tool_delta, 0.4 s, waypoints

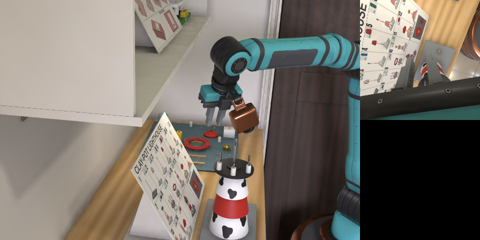R 113 479 1202, -12 94 32, 94 0 35, 23. Camera 1557, 1 37 93, 100 -3 0

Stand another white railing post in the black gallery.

R612534615500501500521
